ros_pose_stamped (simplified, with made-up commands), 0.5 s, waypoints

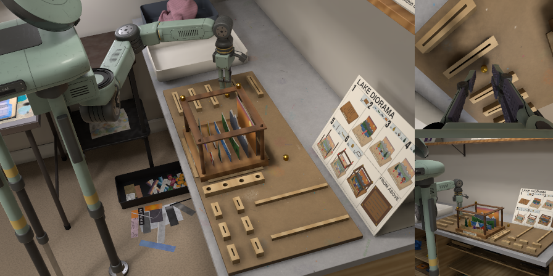R 738 129 77, -1 0 -100, -68 -73 1, 33. Base. Camera 117 -1370 1126, 25 73 -63, 92 -39 -9
pose: {position: {x: 0.7382, y: 0.1291, z: 0.0773}, orientation: {x: 0.931, y: -0.366, z: -0.002, w: 0.002}}
gripper: {position: 0.0326}
base: {forward: 0.0000, left: 0.0000, turn_left: 0.000}

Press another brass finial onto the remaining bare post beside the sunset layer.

pose: {position: {x: 0.7379, y: 0.1298, z: 0.0596}, orientation: {x: 0.930, y: -0.369, z: 0.002, w: -0.001}}
base: {forward: -0.0001, left: -0.0001, turn_left: 0.000}
